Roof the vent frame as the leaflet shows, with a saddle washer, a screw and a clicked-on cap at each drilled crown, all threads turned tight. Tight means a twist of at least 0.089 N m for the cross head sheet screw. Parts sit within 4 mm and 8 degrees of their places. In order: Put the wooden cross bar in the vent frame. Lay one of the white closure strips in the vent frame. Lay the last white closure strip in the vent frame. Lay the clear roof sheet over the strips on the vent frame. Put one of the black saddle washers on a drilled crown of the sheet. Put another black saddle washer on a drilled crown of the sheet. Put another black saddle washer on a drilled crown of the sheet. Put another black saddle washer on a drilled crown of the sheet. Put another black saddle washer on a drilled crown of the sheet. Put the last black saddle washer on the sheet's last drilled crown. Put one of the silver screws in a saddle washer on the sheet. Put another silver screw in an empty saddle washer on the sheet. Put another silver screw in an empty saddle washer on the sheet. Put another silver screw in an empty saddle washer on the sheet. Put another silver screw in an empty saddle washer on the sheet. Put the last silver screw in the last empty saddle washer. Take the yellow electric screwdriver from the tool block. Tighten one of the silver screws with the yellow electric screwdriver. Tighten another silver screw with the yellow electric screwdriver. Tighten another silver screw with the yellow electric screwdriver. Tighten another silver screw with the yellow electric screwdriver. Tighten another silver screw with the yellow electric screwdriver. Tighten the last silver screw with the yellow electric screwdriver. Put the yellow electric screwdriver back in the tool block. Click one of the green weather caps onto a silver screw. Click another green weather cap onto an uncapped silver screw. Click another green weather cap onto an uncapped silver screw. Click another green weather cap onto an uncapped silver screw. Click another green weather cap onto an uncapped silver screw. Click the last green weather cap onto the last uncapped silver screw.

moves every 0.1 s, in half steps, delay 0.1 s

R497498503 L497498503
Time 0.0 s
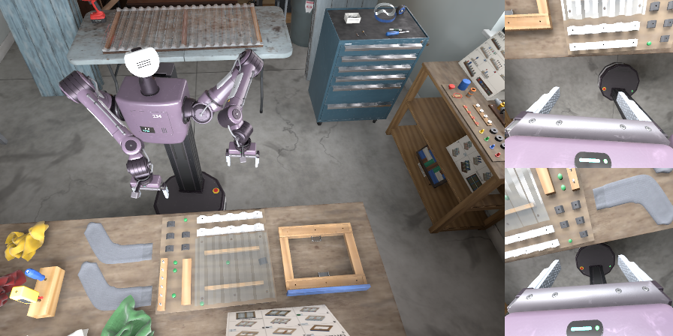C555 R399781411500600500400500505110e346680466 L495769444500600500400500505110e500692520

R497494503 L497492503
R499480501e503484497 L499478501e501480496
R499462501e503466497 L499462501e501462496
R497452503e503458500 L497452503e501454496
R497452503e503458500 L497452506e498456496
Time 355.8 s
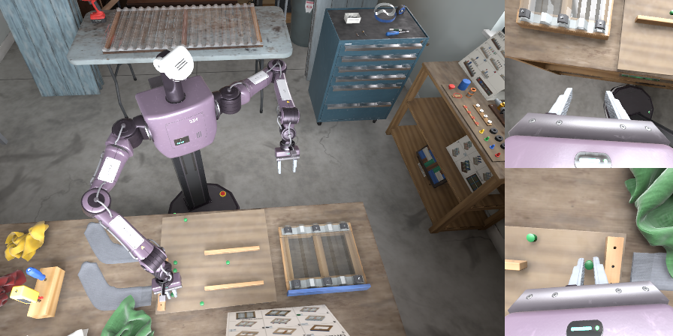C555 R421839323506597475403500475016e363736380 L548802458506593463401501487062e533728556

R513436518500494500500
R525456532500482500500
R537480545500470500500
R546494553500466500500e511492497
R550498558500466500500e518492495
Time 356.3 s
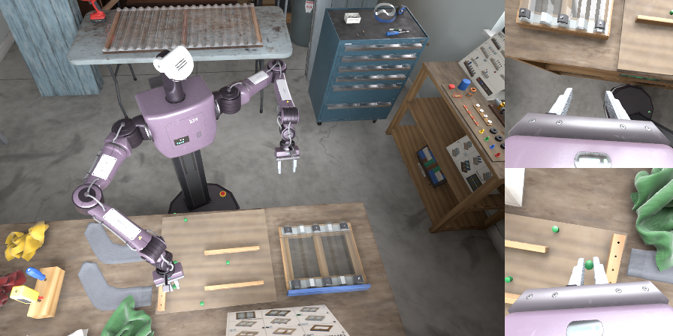C555 R429828331510597476409500459016e361732380 L548802458506593463401501486062e533728556

R552498562501466499500
R552498562501464499500
R550498560500464500500
R550500560500466500500
R550500560500466500500e530496495
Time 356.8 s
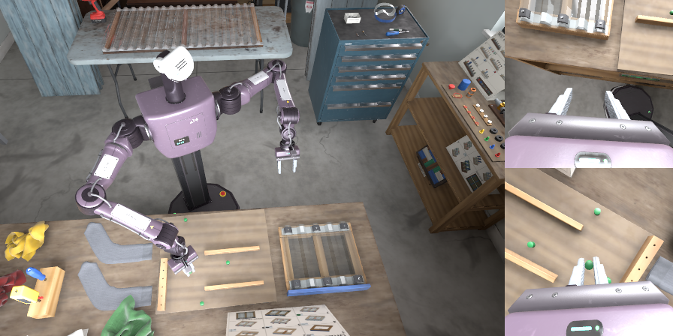C555 R442828345517597480425500434016e364731379 L548802458506593463401501486062e533729556

R550498560501466499500e532492495
R550498560501466499500
R550498560500464500500
R549498562500464500500
R549498562500466500500
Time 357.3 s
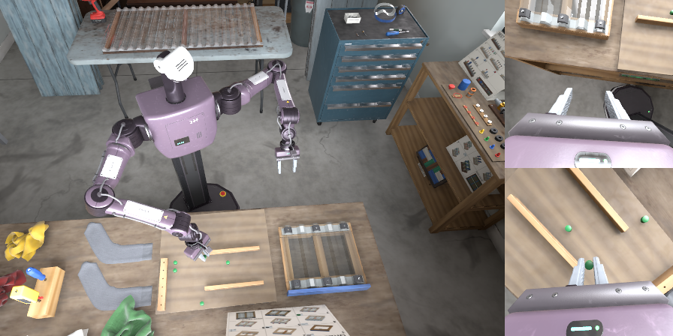C555 R456828362522597487451500413016e373731378 L548802458506593463401501487062e533729556

R550498560500466500500
R549500562501466499500e548498501
R548500561501466499500
R548498561499464499500
R546498559499466499500
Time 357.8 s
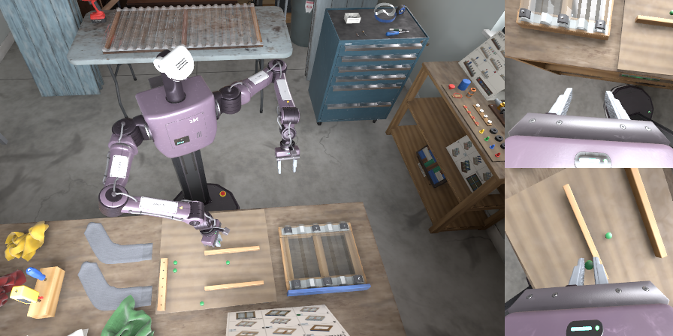C555 R470828378525597496482500402016e385731378 L548802458506593463401501486062e533728556

R544498555500468500500
R534498543500476500500
R519498529501484499500
R506498514
hold
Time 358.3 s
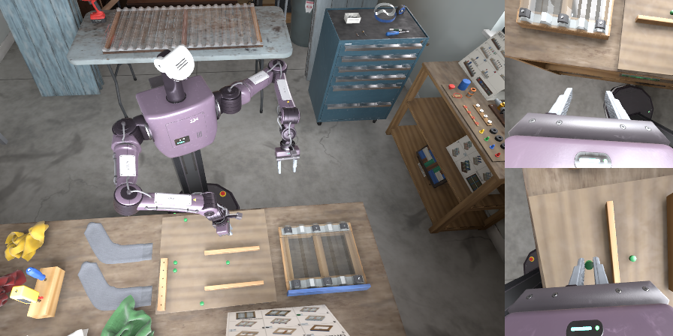C555 R481828391526597502507500400016e395731379 L548802458506593463401501486062e533728556

R497498500500500500500
hold
hold
B501503500
B504509500
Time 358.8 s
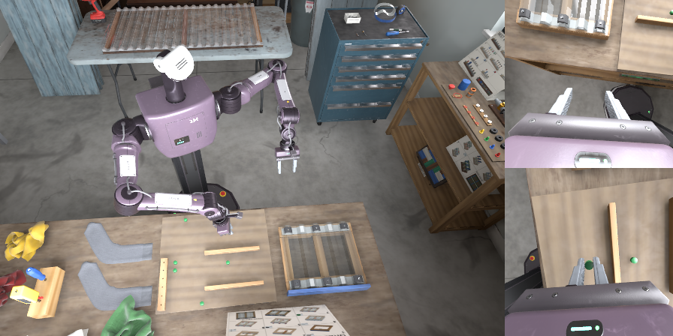C555 R482828392526597502508500400016e396731379 L548802458506593463401501487062e533728556

R499500501 B506515500
B509521500
B511527501
B514533501
B515538500
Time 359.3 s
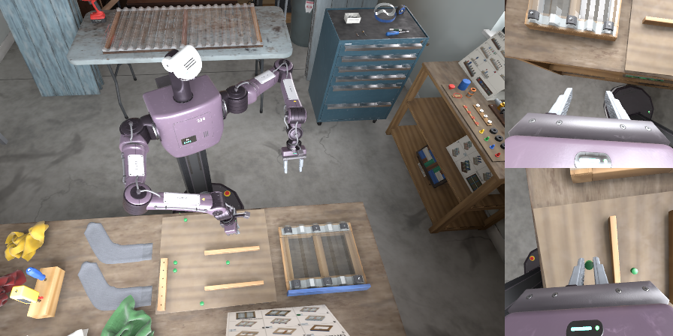C555 R491828392526597502508500400016e406732380 L558802459506593463401501486062e543728557

B517542500
B519546501
B521550501
B522553500
B523556500
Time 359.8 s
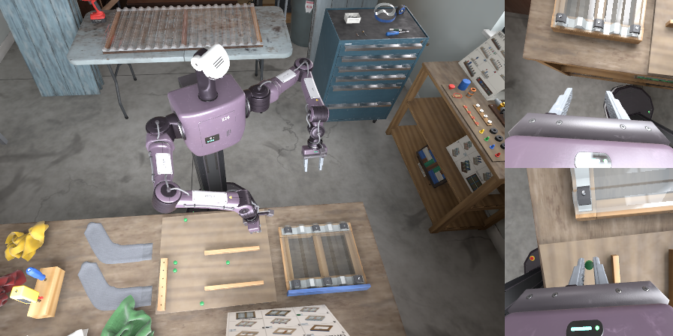C555 R517828395526597502508500400016e432731382 L584802462506593463401501486062e568728560

B524558501
B524559501
B524559501
B525560501
B525559501
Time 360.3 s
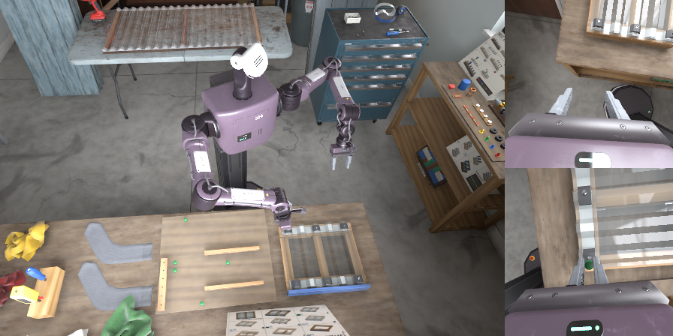C555 R552828398526597502509500400016e466731385 L618802465506593463401501486062e602728563

B524558500
B523556500
B522553500
B520550501
B519546501
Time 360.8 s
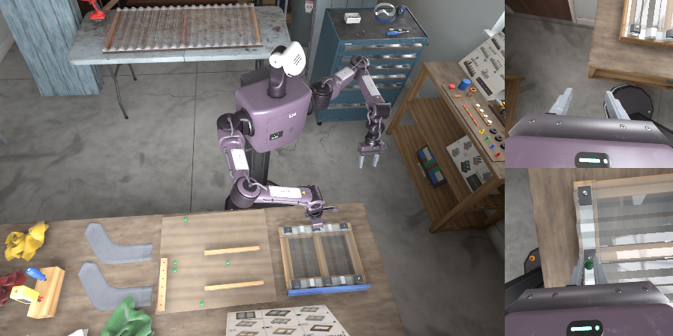C555 R589828401526597502509500400016e506731389 L655802468506593463401501486062e642728567

B517542501
B515538500
B514533500
B512527500
B509521500
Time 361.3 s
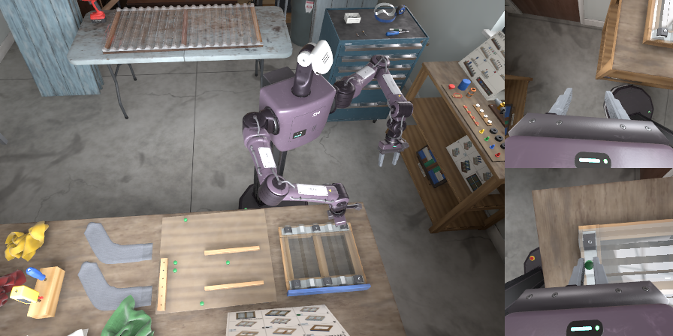C555 R610828403526597502509500400016e524731390 L677802471506593463401501486062e660728569

B506515500
B504509500
hold
hold
hold
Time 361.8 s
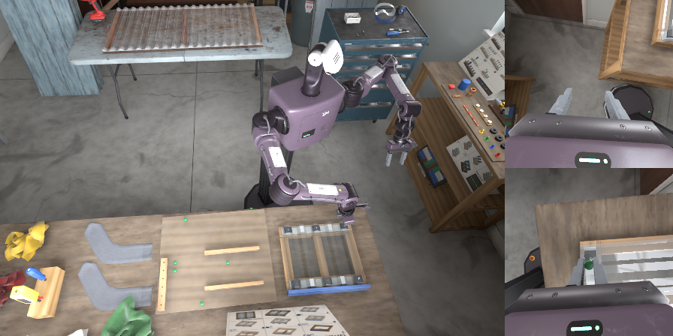C555 R618828404526597502509500400016e532731391 L684802471506593463401501486062e668728569

R501500499
R507502498500502500500
hold
R500500500
hold
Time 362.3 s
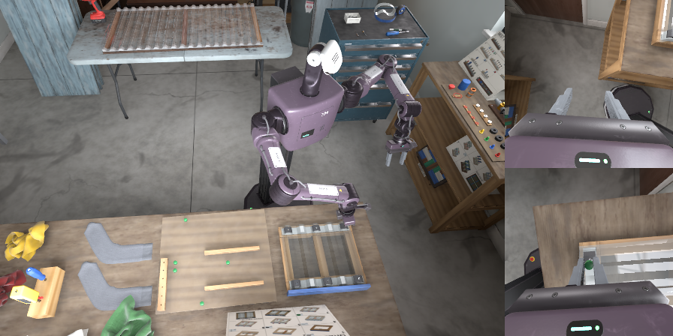C555 R619828404526597502508500400016e533732391 L684802471506593463401501486062e668728569

hold
hold
hold
hold
hold
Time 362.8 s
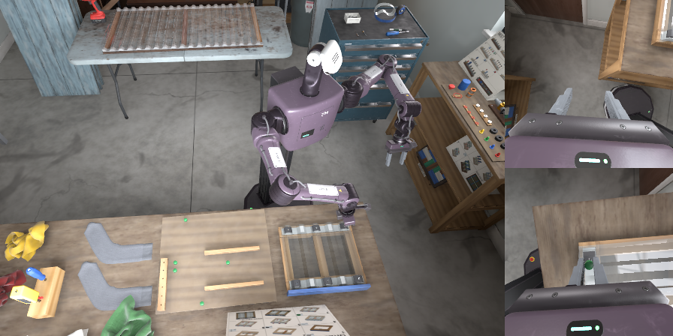C555 R619828403526597502508500400016e533732391 L684802471506593463401501486062e668728569

hold
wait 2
R497506500
R499514499
R500516500
R500514500
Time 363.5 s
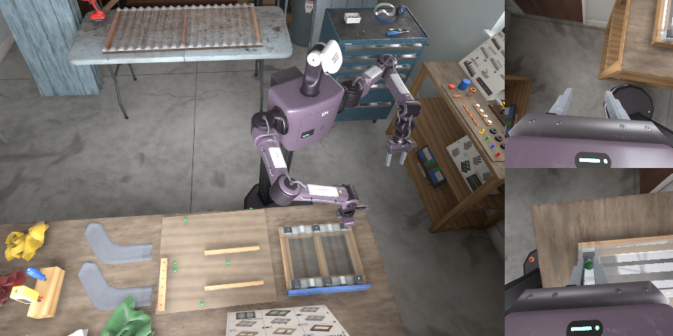C555 R619831403526597502508500400016e533733391 L684802471506593463401501486062e668728569

R499512501
R497512500
R497512500
R499510501
R499512501
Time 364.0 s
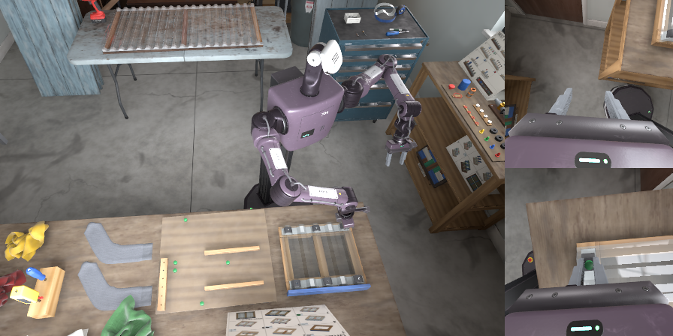C555 R619834403526597502508500400016e534735392 L684802471506593463401501486062e668728569

R499516501
hold
R499516501
hold
hold
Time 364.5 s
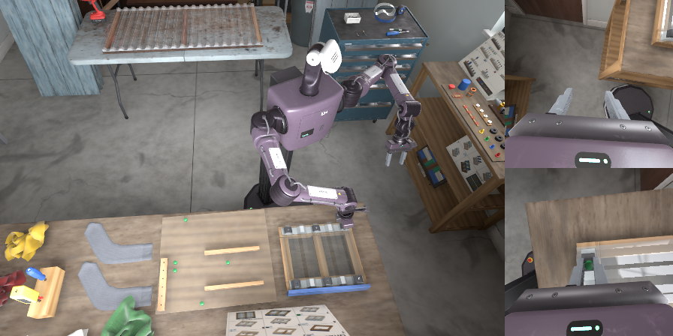C555 R619834403526597502508500400016e534736392 L684802471506593463401501486062e668728569

R499508501
R499502501
R499498501
R499494501
hold
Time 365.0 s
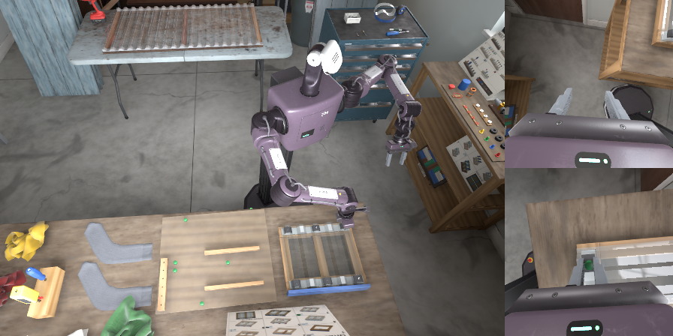C555 R620834403526597502508500400016e534735392 L684802471506593463401501486062e668728569

hold
R496496502499500499510
R496496502500500500507
hold
hold
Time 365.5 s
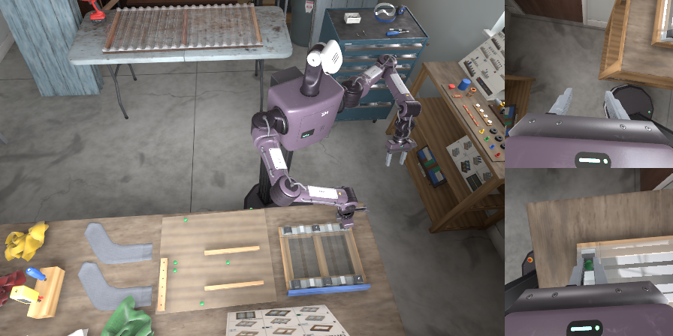C555 R619834403526597502508500400016e534735392 L684802471506593463401501486062e668728569

hold
hold
hold
hold
hold
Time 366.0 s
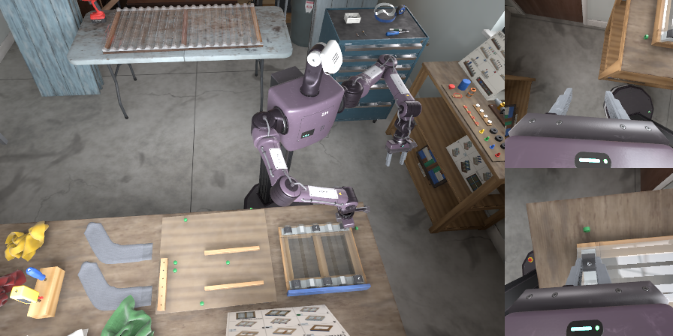C555 R619834403526597502508500400023e534735392 L684802471506593463401501486062e668728569

hold
hold
hold
hold
R497486500
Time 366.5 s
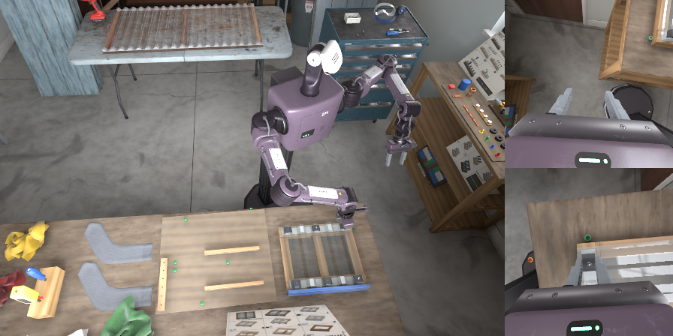C555 R619834403526597502508500400023e534735392 L684802471506593463401501486062e668728569

R493474499500500500504
R464474491497496503500e481476494
R433480484496494507500e456472489
R409488478496492507500e440474488
R397496476496490510500
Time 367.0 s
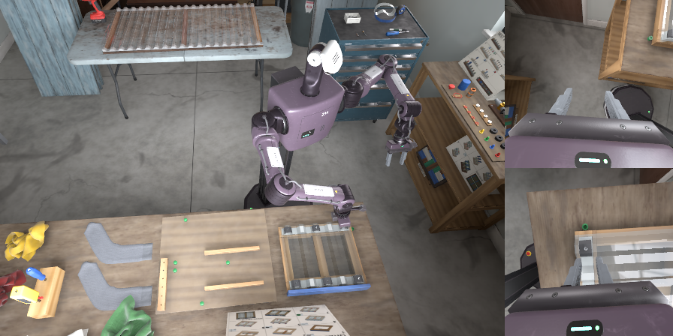C555 R610829401523597501511498401027e529731390 L684802471506593463401501486062e668728569

R393498474495490512500
R393500474495490512500
R393502474495490512500
R394500473495490512500e434482507
R393500474495490512500e435478511
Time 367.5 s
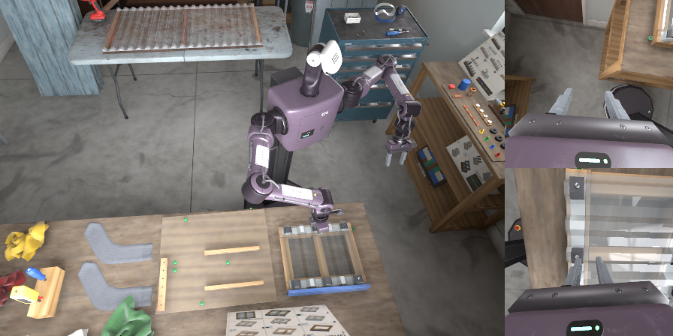C555 R581829393513599498521495402027e508726389 L684802471506593463401501486062e668729569

R393500474495490512500 Le504496496
R393500474495490512500
R394498473496492510500e423504524
R393500474498492511500e420518530
R393500474495490512500e429510532
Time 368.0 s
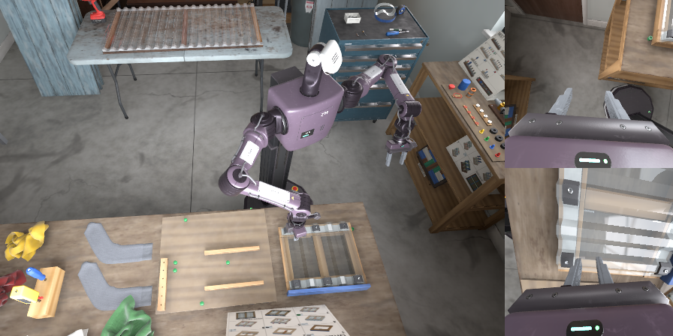C555 R549829385502600494531494405027e483724396 L684802471506593463401501486062e668728569

R394500473495490512500
R394498473495490512500
R393500474495490512500e434518545
R394498473495490512500e439516548
R393500474495490512500
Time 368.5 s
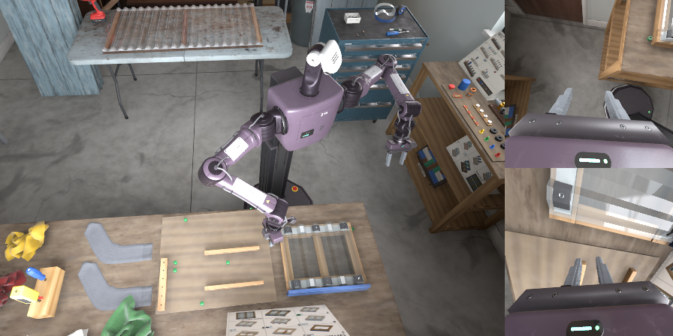C555 R523829378493599490540493409027e468725406 L684802471506593463401501486062e668728569

R394498473495490512500
R396498474495492512500
R397498473493492510500
R396500474492490512500
R394498473493490513500
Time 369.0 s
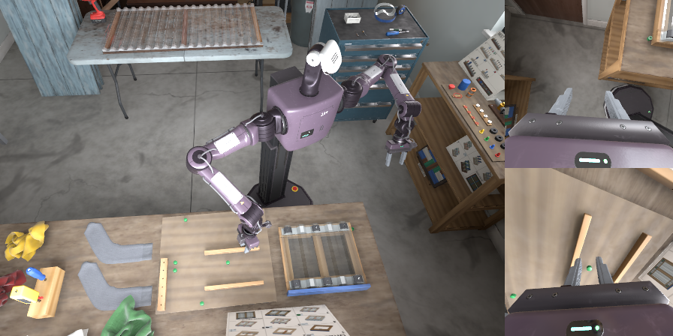C555 R494828370485597484549493413027e453729421 L684802471506593463401501486062e668728569

R394498473495490512500
R396498474495490512500
R396498474495490512500
R397498476495490512500
R397496473493490510500
